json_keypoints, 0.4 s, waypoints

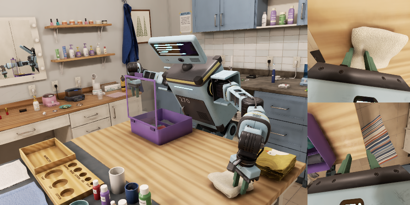R 307 -376 188, -1 0 -100, 0 -100 0, 45. L 512 652 22, 0 -18 -98, -26 -95 17, 33. Base. Camera 1238 1123 619, -57 -78 -27, -79 60 -7
{"right": {"points": [308.0, -375.6, 308.5, 306.9, -343.4, 188.4, 306.7, -408.6, 188.6]}, "left": {"points": [512.1, 673.5, 140.0, 504.8, 626.9, 26.5, 518.5, 677.2, 17.3]}, "base": [0.0, 0.0, 0.000]}

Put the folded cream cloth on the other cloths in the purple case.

{"right": {"points": [308.4, -375.2, 308.5, 307.3, -343.0, 188.4, 307.1, -408.2, 188.7]}, "left": {"points": [511.8, 666.8, 138.4, 505.4, 627.4, 23.6, 515.4, 664.1, 17.0]}}
